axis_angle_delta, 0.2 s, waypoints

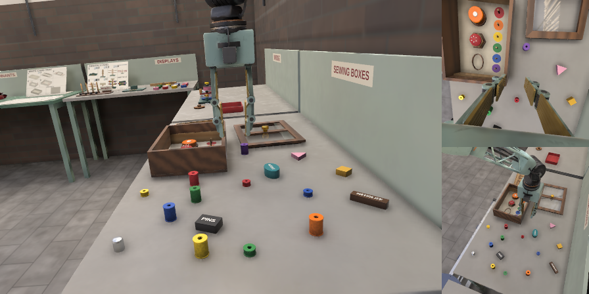R 698 -536 120, 1 1 -100, -4 -100 -1, 56. Base. Camera -100 -518 328, 95 3 -31, 0 -100 -9

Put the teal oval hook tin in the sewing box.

position: -3.4 -4.3 -0.9; rotation: -0.09 0.04 0.99 7.0
base: 0.0 0.0 0.0
